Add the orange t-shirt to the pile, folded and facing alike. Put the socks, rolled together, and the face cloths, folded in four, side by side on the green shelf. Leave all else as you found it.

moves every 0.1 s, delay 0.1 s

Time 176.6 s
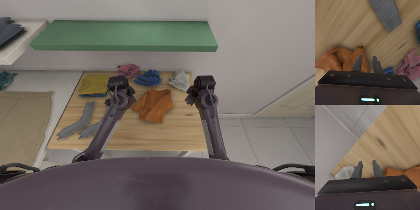C558 R550646348500597526434519427030e560626250 L462646348501597526438481576030e435624256 E500558

R500499499
hold
hold
hold
B496500500
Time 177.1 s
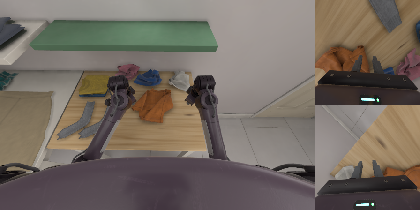C558 R550646348500597525434519427030e560626250 L462646348501597525438481576030e435624256 E500558

B483500498
B468500497
B458500496
B457500496
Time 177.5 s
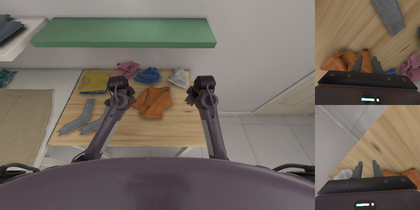C558 R550646346500597525434519427030e560626250 L462646346501597525438481576030e435624256 E500558

B466500496
L500502504 B483500498
hold
hold
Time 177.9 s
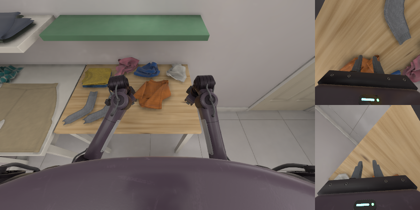C557 R550646350500597526434520427030e560626254 L462645349501597526438480576030e435625260 E500558

hold
hold
hold
hold
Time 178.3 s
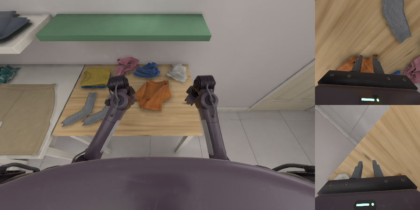C558 R550646348500597525434519427030e560626250 L462646347501597525438481576030e435624256 E500558

hold
hold
hold
hold
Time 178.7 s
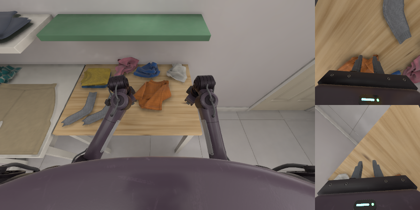C558 R550646348500597525434519427030e560626250 L462646348501597525438481576030e435624256 E500558

R500496498 L500496498
R500490498e500491502 L500490498e501491501
R500482499e500482502 L500482499e501482502
R500475500e499478503 L500475500e501478503
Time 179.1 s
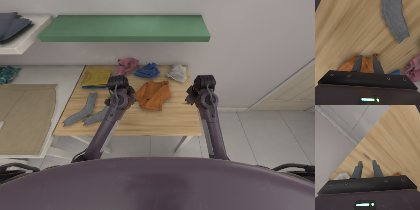C558 R550646348500597525434519427030e560627250 L463645347501597525438481576030e435626256 E500558

R500475499e499479503 L500475499e501479503
R500478499e500479502 L499477499e501479502
R500479499e500479502 L499479499e501479501
R500479499e500479502 L500480499e502479501
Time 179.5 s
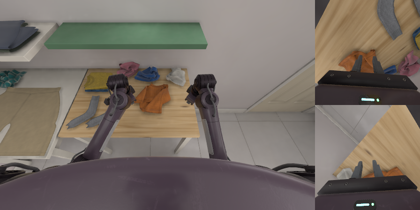C558 R550645348500597525434519427030e560627251 L462644348501597526438480576030e434625257 E500558

R500482499e499479501 L500482499e503480500
R500488499e499482499 L500487499e504482498
hold
hold
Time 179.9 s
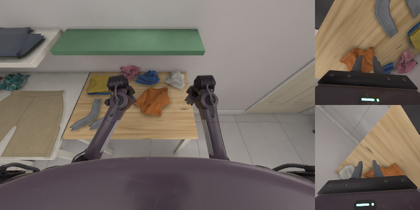C558 R550646348500597526434519427030e560627250 L462646348501597526438480576030e435625256 E500558

R500499499
hold
hold
hold
Le506501497
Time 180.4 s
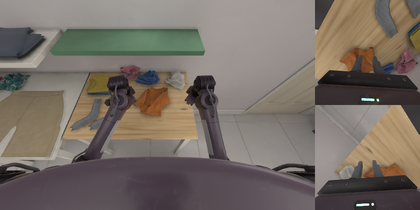C558 R550646348500597525434519427030e560626250 L462646348501597525438481576030e435624256 E500558

Le511503494
Le512503493
Le512502495
Le512501495
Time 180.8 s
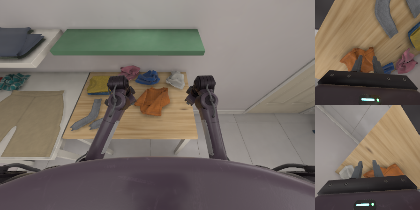C558 R550646348500597525434519427030e560626250 L462646348501597525438481576030e438625254 E500558

Le512501496
L501501498e511501497
L507509495501499501500e504502494
L513517492501499502500e494501493
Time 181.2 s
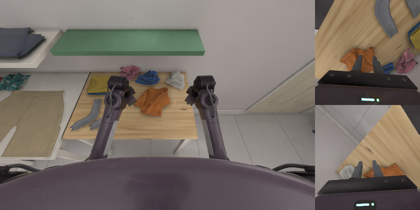C558 R550646348500597525434519427030e560626250 L463646347501597525438481576030e443626251 E500558

L518524490501499502500
L521527488501498502500
L522528489502498503500
L523526490502498503500
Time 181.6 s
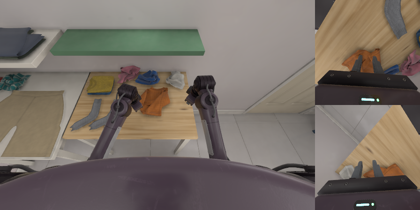C558 R550646348500597525434519427030e560626250 L470656344497596527437477574030e438626248 E500558

L524521493501495502500
L524515496501491500500
L523510498501488498500
L521508499500485496500
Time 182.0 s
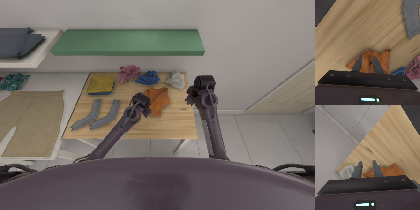C558 R550646348500597525434519427030e560626250 L481666341492595529432474568030e433625252 E500558

L521506499500483495500
L521505499500483495500
L519505500500483495500
L518505500500483495500
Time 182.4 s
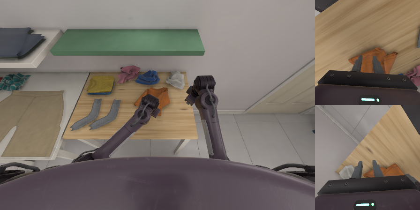C558 R550646348500597525434519427030e560626250 L490670341491596526416478549030e437624258 E500558

L518504501500483495500
L517505501499484495500
L516505501497486497500
L514505502495487498500
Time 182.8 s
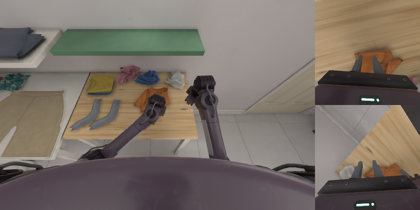C558 R550646348500597525434519427030e560626250 L498672342492597523404485526030e444624261 E500558

L513505503495488498500
L511505503495489498500
L509504502496491498500
L507503502497492498500
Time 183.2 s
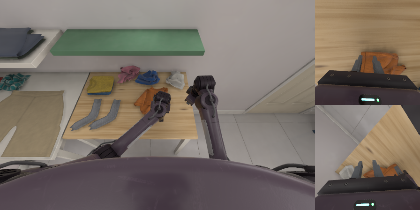C558 R550646348500597525434519427030e560626250 L504675343491599514401489508030e453622265 E500558

L503502501
hold
L499499499
L499499499500500500500
hold
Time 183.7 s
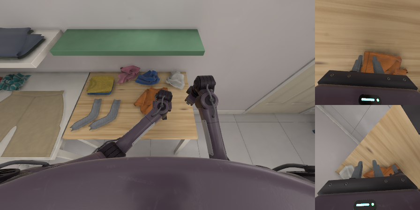C558 R550646348500597525434519427030e560626250 L506676344491599510400491501030e457621267 E500558

hold
hold
Le496501500
hold
L498501499
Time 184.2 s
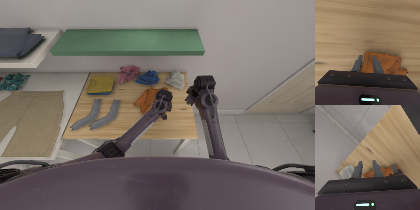C558 R550646348500597525434519427030e560626250 L506676344491599510400491501030e456621267 E500558

L499504499499500500500
L498507500
L498509501499500500500
L497509500498499500500
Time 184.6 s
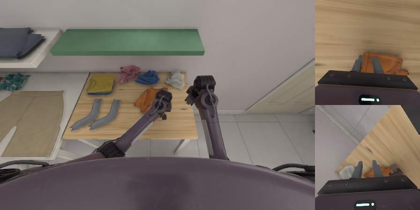C558 R550646348500597525434519427030e560626250 L505679344491599509400491501030e456621267 E500558

L498507500
L499504500499500499500
L499501500
L499500499
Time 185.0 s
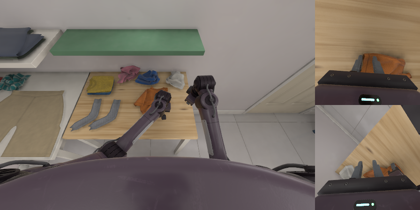C558 R550646348500597525434519427030e560626250 L505682345492599507400491501030e458621267 E500558

hold
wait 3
L498499500
hold
hold
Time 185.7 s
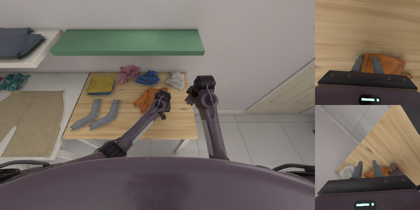C558 R550646348500597525434519427030e560626250 L505682345492599507400491501030e458621267 E500558

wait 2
L499501499
L499503499
L499503499
L499504499
